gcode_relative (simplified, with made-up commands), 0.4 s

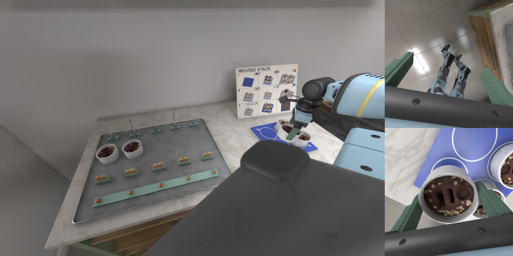R 214 -683 111, 0 0 -100, 37 -93 0, 83. L 303 332 335, -1 0 -100, 49 -87 -1, 110. Base. Head -39 42. Camera 150 -54 536, 57 -47 -67, -64 -77 0

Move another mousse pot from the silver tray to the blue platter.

T1 G91 G1 X-2.5 Y-3.2 Z-4.3 A0.0 B0.0 C0.0 S73.3
